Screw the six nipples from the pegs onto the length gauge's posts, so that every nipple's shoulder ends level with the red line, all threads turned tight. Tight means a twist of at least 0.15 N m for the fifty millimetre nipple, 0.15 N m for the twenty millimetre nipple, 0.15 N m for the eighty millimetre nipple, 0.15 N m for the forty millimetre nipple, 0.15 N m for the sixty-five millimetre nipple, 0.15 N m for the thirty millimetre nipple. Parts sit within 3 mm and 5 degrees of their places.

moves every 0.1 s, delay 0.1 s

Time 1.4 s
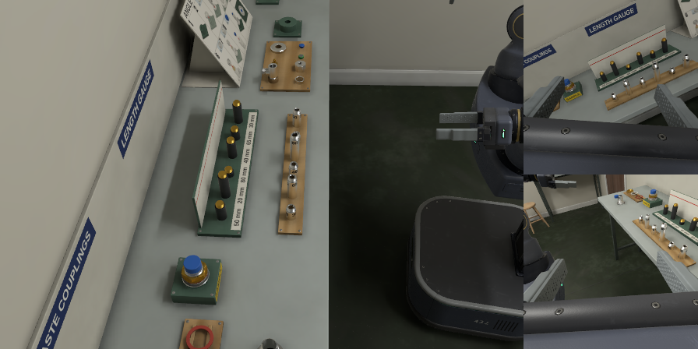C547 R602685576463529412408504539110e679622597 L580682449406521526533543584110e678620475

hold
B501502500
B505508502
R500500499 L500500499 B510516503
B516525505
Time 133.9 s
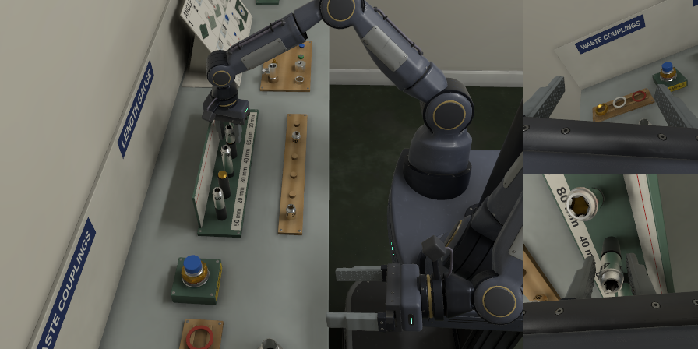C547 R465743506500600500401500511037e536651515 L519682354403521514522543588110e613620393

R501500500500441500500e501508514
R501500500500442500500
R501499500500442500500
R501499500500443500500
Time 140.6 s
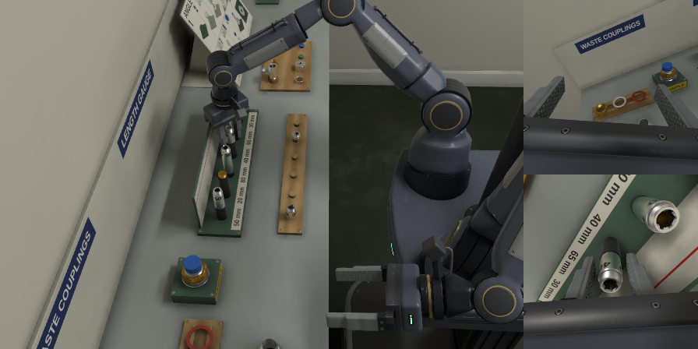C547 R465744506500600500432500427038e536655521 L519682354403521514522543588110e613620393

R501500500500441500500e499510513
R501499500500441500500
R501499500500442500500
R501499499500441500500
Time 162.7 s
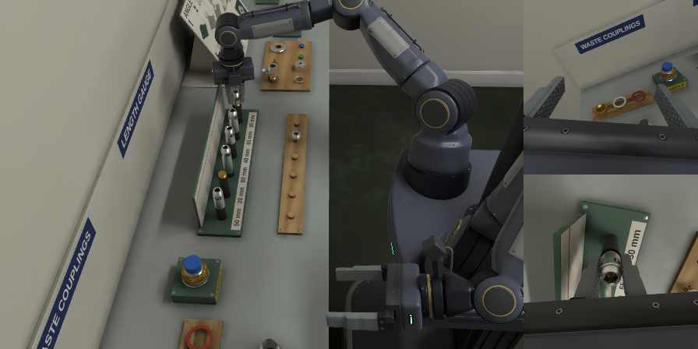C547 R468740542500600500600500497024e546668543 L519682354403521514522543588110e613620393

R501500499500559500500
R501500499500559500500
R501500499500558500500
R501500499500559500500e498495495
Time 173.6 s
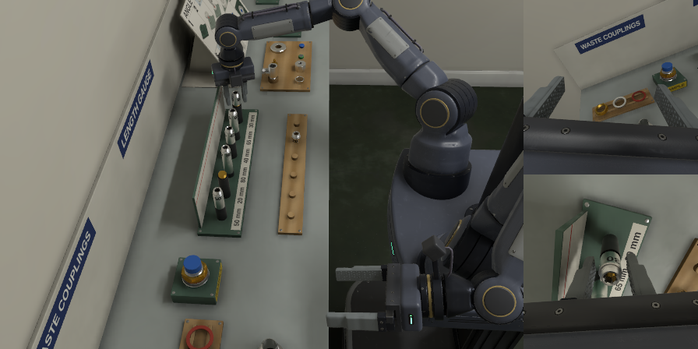C547 R468741542500600500590500544037e546671545 L519682354403521514522543588110e613620393

R501499499500441500500
R501499499500445500480e501508505
R501499499500462500500
R501499500500484500500
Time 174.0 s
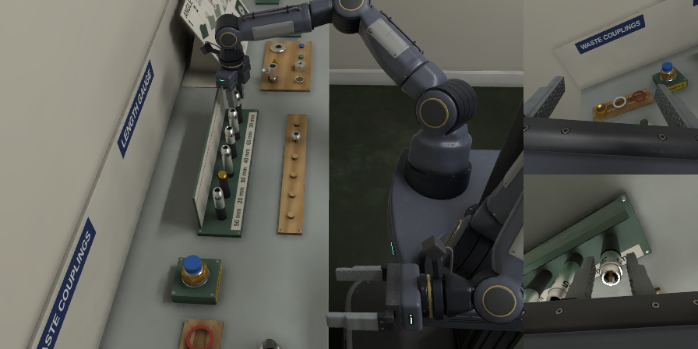C547 R468741542500600500535500594028e546674546 L519682354403521514522543588110e612620393

hold
hold
hold
R501498500500500500493
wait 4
R500498499500523501500
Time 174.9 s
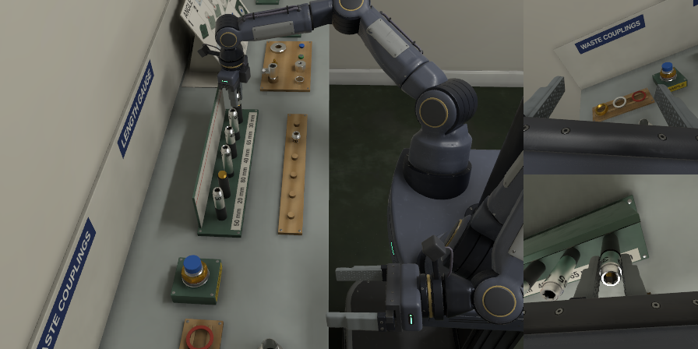C547 R468741542500600500534500594024e546674546 L519682354403521514522543588110e612620393

R500499499500546501500
R501499500500557500500
R501499500500559500500e499495496
R501499500500558500500
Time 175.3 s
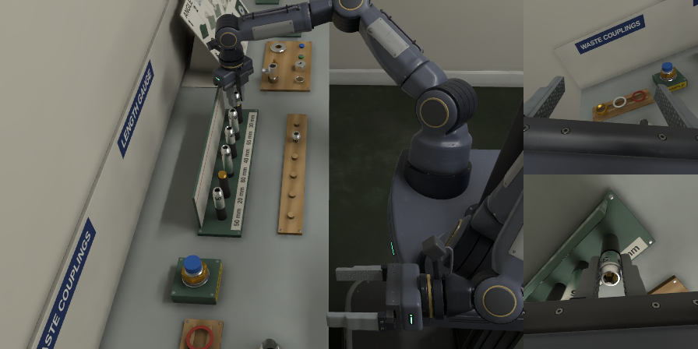C547 R468741542500600500583500556024e546671545 L519682354403521514522543588110e613620393

R501499500500558500500
R501499500501559500500e499494496
R501499500501559500500
R502499500500559500500
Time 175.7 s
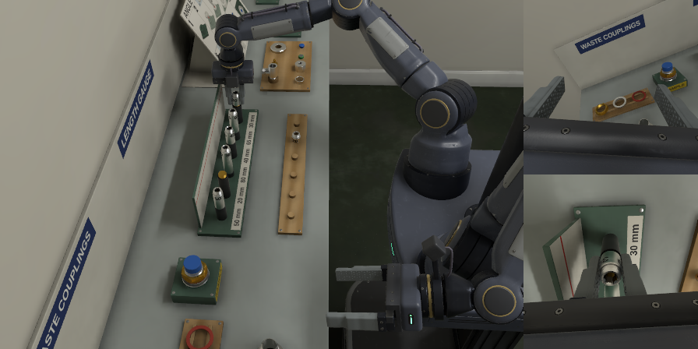C547 R468741542500600500594500467024e545668543 L519682354403521514522543588110e613620393

R502499500500559500500
R502499500500560500500e499493495
R502499500500560500500
R502499500500559500500
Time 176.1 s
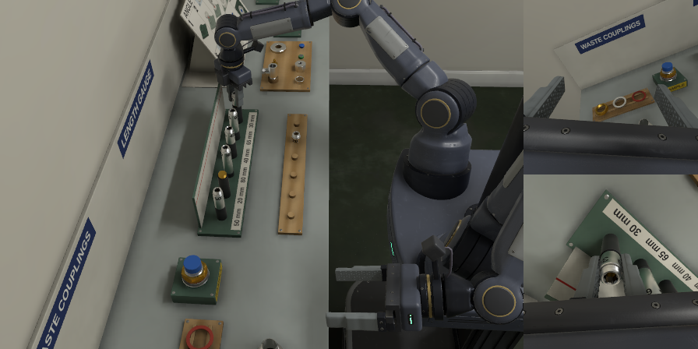C547 R468741542500600500548500412024e545665541 L519682354403521514522543588110e613620393

R503499500500559500500
R503499499500557500500e498495495
R503499499500558499500
R503499499500560500500
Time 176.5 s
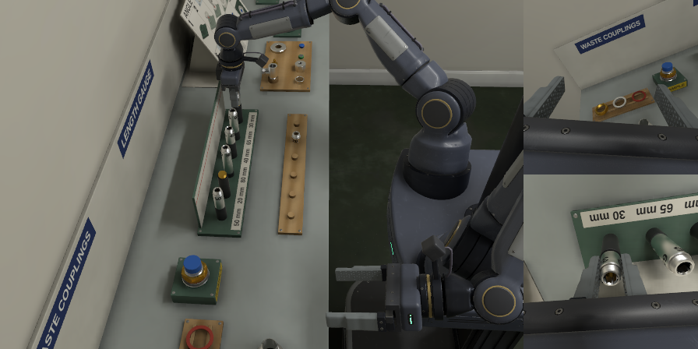C547 R468741542500600500457500410024e544662538 L519682354403521514522543588110e613620393

R503499499500558500500
R503499499500558499500
R502499498500559500500e497495494
R502499498499559500500
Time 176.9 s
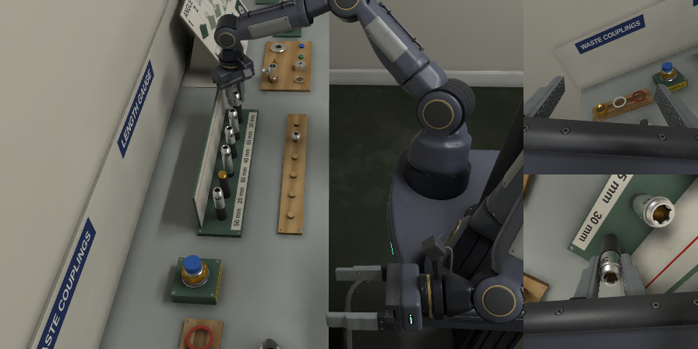C547 R468741542500600500408500461024e543659535 L519682354403521514522543588110e613620393

R502499498499559500500
R502498498500558500500
R502498498500559500500
R501499498500558500500e497496492
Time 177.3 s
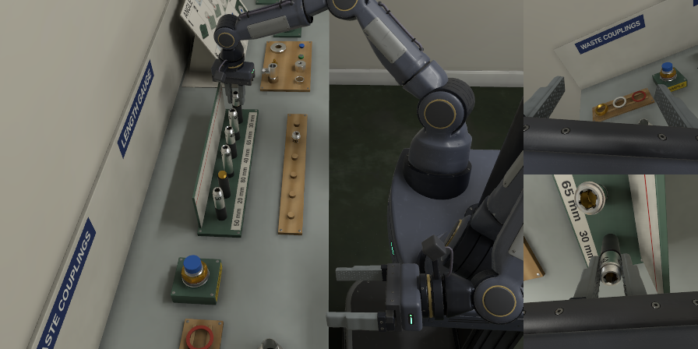C547 R468741542500600500410500543024e542657531 L519682354403521514522543588110e613620393

R501499498500555500513
R501498499500538500500
R501498499500513500500
R501498499500482500500
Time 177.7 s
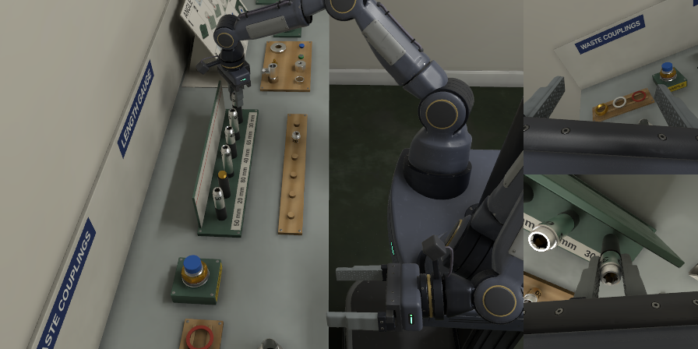C547 R468741542500600500452500588024e541656529 L519682354403521514522543588110e613620393

R501498499500457500500
R501499499500443500500
R501500499500441500500e503508511
R501500500500441500500
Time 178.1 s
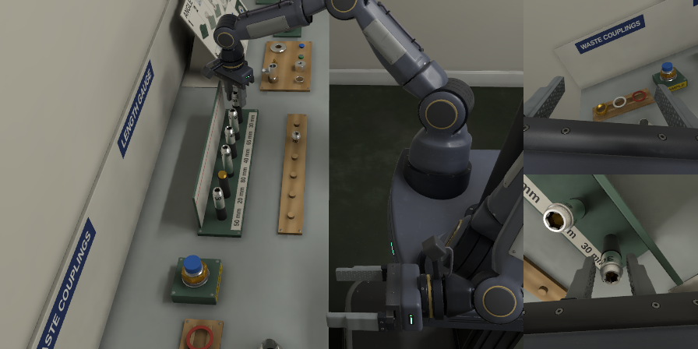C547 R468741542500600500411500546037e542657532 L519682354403521514522543588110e613620393

R501500500500441500500
R501499499500441500500
R501499499500441500500
R501499500500441500500e502509510
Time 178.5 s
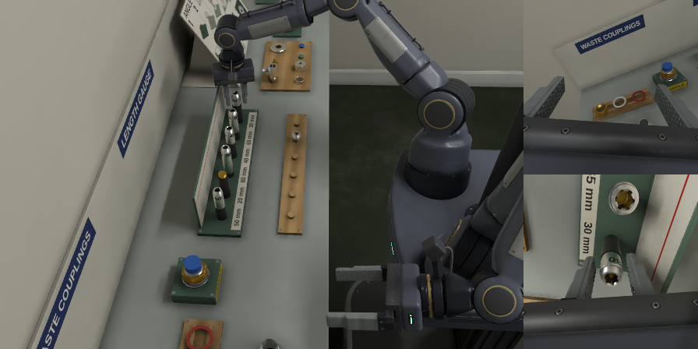C547 R468741542500600500407500464037e543660535 L519682354403521514522543588110e613620393

R501499500500442500500
R501499500500441500500
R500499499500441500500
R501499499500442500500
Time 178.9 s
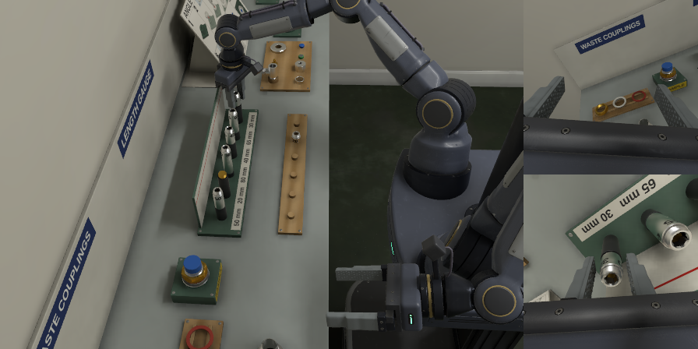C547 R468741542500600500473500404037e544663538 L519682354403521514522543588110e613620393

R501499499500441500500e501510508
R501499500500442500500
R501500500500441500500
R501499500500441500500
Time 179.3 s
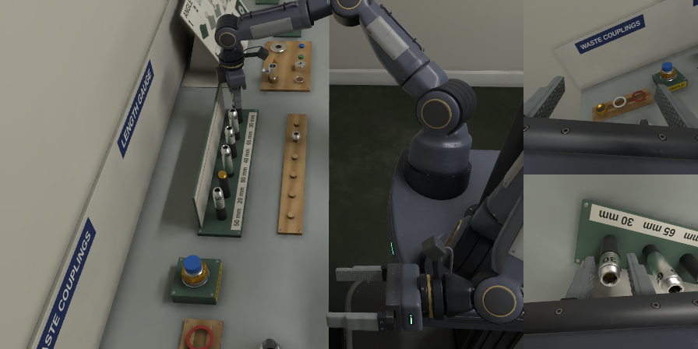C547 R468741542500600500545499410037e545666541 L519682354403521514522543588110e613620393

R500499499500441500500
R500499499500441500500e501509506
R501499499500441501500
R501499500500442501500
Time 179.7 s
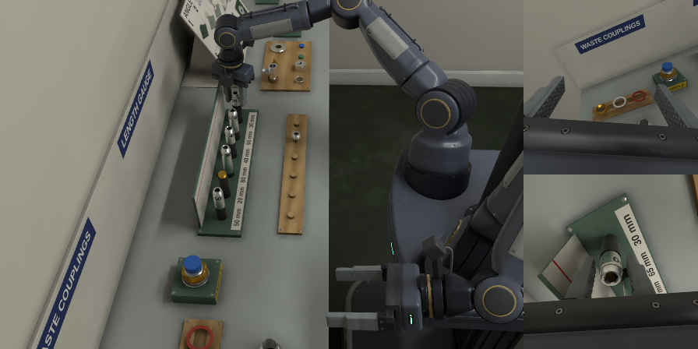C547 R468741542501600500596499474037e545669543 L519682354403521514522543588110e613620393

R501499499500442500500
R501499500501442500500e500509505
R501499500500441500500
R501499500500441500500
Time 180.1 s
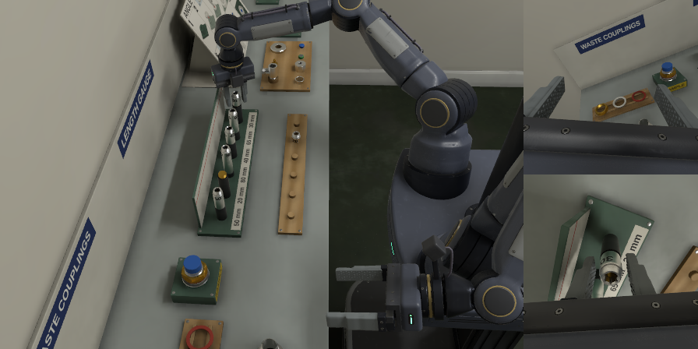C547 R468741542500600500578500562037e546672545 L519682354403521514522543588110e612620393

R501499499500446500480
R501500499500463501500
R501499499500483501500
R501499499500495500500
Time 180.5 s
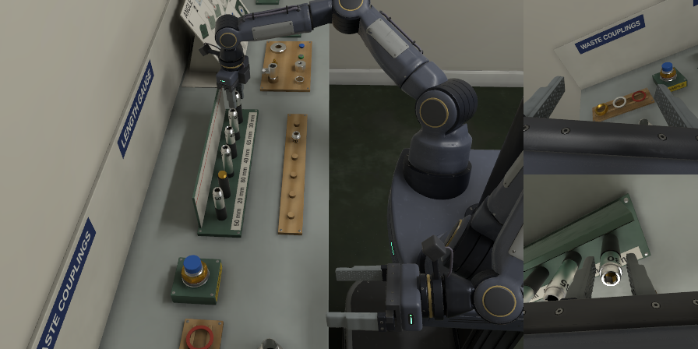C547 R468741542500600500536500593037e546673546 L519682354403521514522543588110e612620393

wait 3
R501499499500500500492
hold
hold
R501499499500523500500e499502500
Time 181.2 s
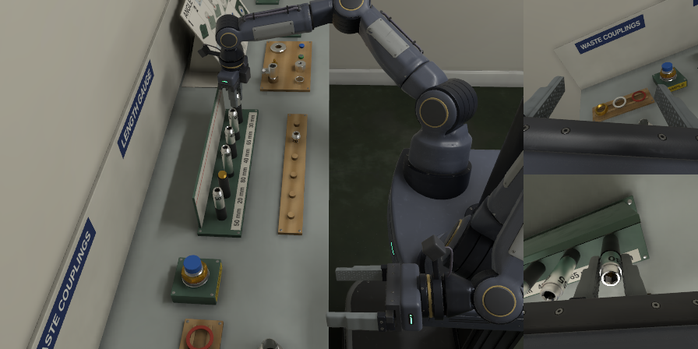C547 R468741542500600500534500594025e546673546 L519682354403521514522543588110e612620393

R501499499500546500500
R501499499500557500500
R501499500500558500500
R501499500500559500500e499494496
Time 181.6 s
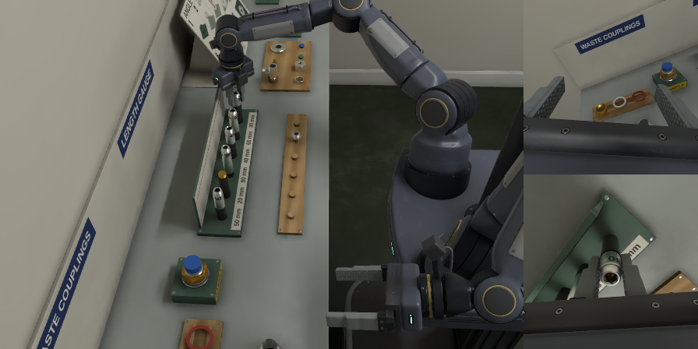C547 R468741542500600500588500548025e546671545 L519682354403521514522543588110e613620393

R501499500500559500500
R501499500500558500500
R501499500500559500500e499494496
R501499500500558500500
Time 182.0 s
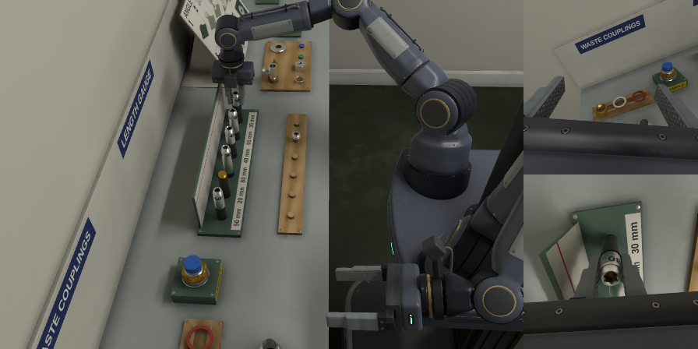C547 R468741542500600500594500466025e545668543 L519682354403521514522543588110e613620393

R501499500500558500500
R501499500500559500500
R502499500500559500500e499494495
R502499499500558500500
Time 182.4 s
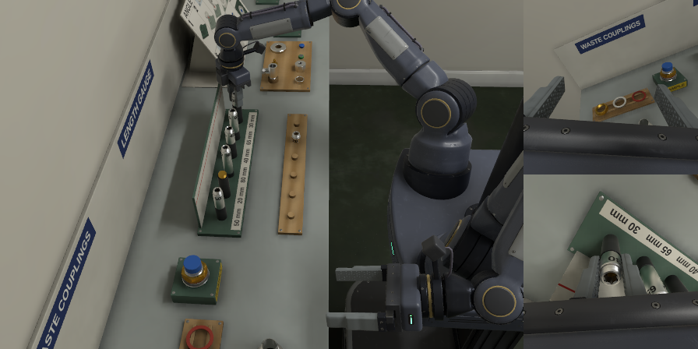C547 R468741542500600500528500404025e545665541 L519683354403521514522543588110e613620393

R502499499500558500500
R502499499500558500500e498494495
R502499499500559500500
R502499499500559500500
